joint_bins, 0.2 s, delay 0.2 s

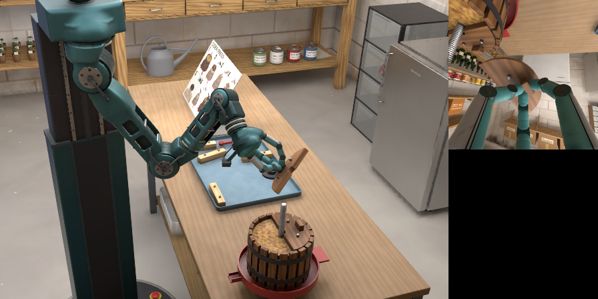R joints -66 26 120 -46 -110 -73, 374 425 299, 44 65 -62, -66 70 27, 8, tips 0 -8 148, 18 10 153, -7 4 149. Torso joints 702. Base. Camera 1453 -347 1143, -75 41 -52, 47 88 2

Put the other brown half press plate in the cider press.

141 137 127 144 148 53 0 128 128 128 128 128 128 128 128 128 128 128 128 128
